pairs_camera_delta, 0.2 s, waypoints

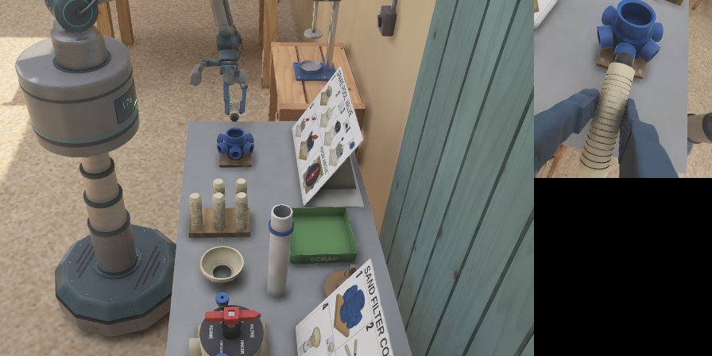R -133 -237 1960, 1 100 8, -100 1 -6, 32. Base. Camera 1192, 3 -76 -65

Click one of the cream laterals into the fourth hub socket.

position x=+0 y=+5 z=+3 rotation rx=+3.1 ry=-0.2 rz=+0.4 grip=-9 | base forward=+0 left=+0 turn_left=+0.0
